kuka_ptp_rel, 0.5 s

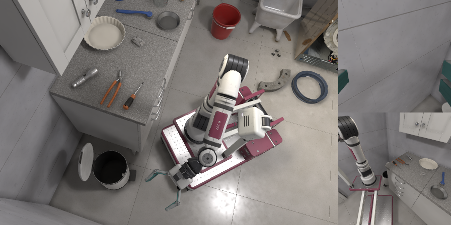R joints -40 -16 7 131 -86 34 -74, 714 233 1201, 92 14 -38, 14 -99 -3, 120. Torso joints 325. Camera 793 294 2264, -24 -30 -92, -89 45 9

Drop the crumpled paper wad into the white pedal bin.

PTP_REL {A1 1.03, A2 0.51, A3 -1.35, A4 -0.40, A5 1.78, A6 0.13, A7 -2.50}
